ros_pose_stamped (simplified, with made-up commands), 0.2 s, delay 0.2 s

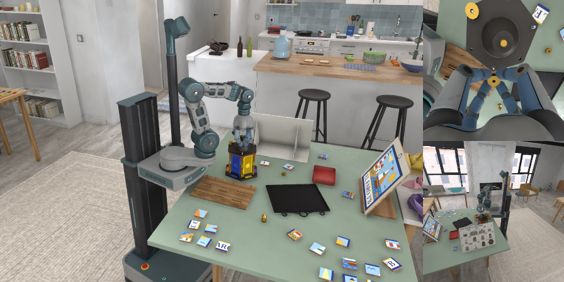R 320 257 1032, 1 -1 -100, 100 -8 1, 19, tips 0 -18 157, 20 0 157, 0 20 157, -19 0 157. Base. Camera 1039 -1070 1801, -51 73 -45, 82 57 0
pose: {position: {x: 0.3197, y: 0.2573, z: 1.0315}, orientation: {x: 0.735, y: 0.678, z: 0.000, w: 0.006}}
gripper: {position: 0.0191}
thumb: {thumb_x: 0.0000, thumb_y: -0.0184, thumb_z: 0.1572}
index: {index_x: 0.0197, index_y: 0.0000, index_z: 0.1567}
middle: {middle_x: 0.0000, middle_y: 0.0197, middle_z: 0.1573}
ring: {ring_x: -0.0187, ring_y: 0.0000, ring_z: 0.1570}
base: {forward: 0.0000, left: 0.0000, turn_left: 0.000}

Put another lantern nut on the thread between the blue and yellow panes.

pose: {position: {x: 0.3202, y: 0.2568, z: 1.0104}, orientation: {x: 0.735, y: 0.678, z: 0.003, w: 0.003}}
gripper: {position: 0.0046}
thumb: {thumb_x: 0.0000, thumb_y: -0.0086, thumb_z: 0.1529}
index: {index_x: 0.0065, index_y: 0.0000, index_z: 0.1504}
middle: {middle_x: 0.0000, middle_y: 0.0040, middle_z: 0.1497}
ring: {ring_x: -0.0040, ring_y: 0.0000, ring_z: 0.1498}
